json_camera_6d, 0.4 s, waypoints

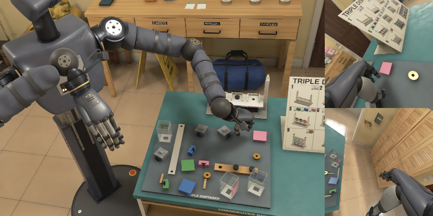R -152 63 936, 12 71 70, 63 49 -60, 96, tips 15 -12 123, 21 106 124, 4 106 125, -13 107 122, -28 104 102. L 330 97 1350, 13 70 70, -84 45 -30, 20, tips 15 -22 125, 15 -72 125, 6 -43 74, -10 -41 66, -22 -39 59. Base. Camera 1123, -12 -71 -70
{"right": {"position": [-0.152, 0.063, 0.936], "rotation": [0.766, -0.510, 0.390, 0.631, 0.487, -0.604], "gripper": 0.096, "thumb": [0.015, -0.012, 0.123], "index": [0.021, 0.106, 0.124], "middle": [0.004, 0.106, 0.125], "ring": [-0.013, 0.107, 0.122], "little": [-0.028, 0.104, 0.102]}, "left": {"position": [0.330, 0.097, 1.350], "rotation": [0.528, 0.548, -0.649, -0.839, 0.455, -0.299], "gripper": 0.020, "thumb": [0.015, -0.022, 0.125], "index": [0.015, -0.072, 0.125], "middle": [0.006, -0.043, 0.074], "ring": [-0.010, -0.041, 0.066], "little": [-0.022, -0.039, 0.059]}, "base": [0.000, 0.000, 0.000]}

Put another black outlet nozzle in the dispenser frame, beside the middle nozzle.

{"right": {"position": [-0.152, 0.063, 0.937], "rotation": [0.766, -0.511, 0.390, 0.632, 0.487, -0.603], "gripper": 0.096, "thumb": [0.015, -0.012, 0.123], "index": [0.021, 0.106, 0.124], "middle": [0.004, 0.106, 0.125], "ring": [-0.013, 0.107, 0.122], "little": [-0.028, 0.104, 0.102]}, "left": {"position": [0.338, 0.206, 1.243], "rotation": [0.530, 0.547, -0.648, -0.839, 0.450, -0.306], "gripper": 0.020, "thumb": [0.015, -0.022, 0.125], "index": [0.015, -0.072, 0.125], "middle": [0.006, -0.044, 0.073], "ring": [-0.010, -0.041, 0.066], "little": [-0.021, -0.039, 0.059]}, "base": [0.000, 0.000, 0.000]}
